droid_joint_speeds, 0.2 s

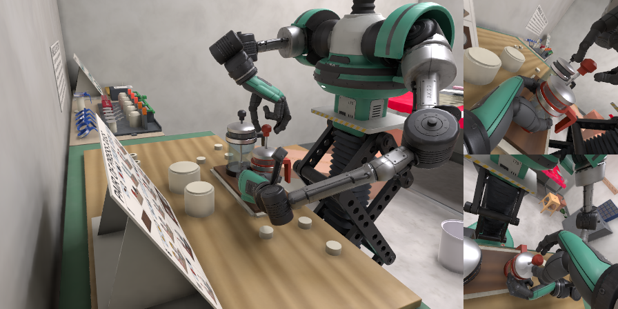R joints 85 2 -80 67 117 -95 -87, 385 112 224, -1 0 -100, -90 43 1, 31, tips 15 24 124, 24 70 125, 7 70 125, -10 40 66, -21 39 60. L joints 43 44 -62 68 144 -79 -28, 390 118 94, -75 -61 -24, -63 77 0, 62, tips 15 -9 124, 24 -86 126, 6 -87 125, -10 -43 56, -22 -42 51. Torso joints 324. Base. Camera 799 831 466, -38 -85 -36, -92 40 1

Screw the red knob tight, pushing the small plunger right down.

[0.01, -0.03, -0.01, -0.04, -0.01, -0.05, -0.03, 0.68, 0.000, 0.000, 0.000, 0.000, 0.000, 0.000, 0.000, 0.000, 0.000, 0.000, 0.000, 0.000, 0.000, 0.000, 0.000, 0.00, 0.00, 0.00, -0.01, 0.00, -0.01, 0.00, 0.50, -0.004, 0.007, 0.000, 0.000, 0.000, 0.000, 0.000, 0.000, 0.000, 0.000, 0.000, 0.000, 0.000, 0.000, 0.000, 0.000, 0.000, 0.000, 0.00]
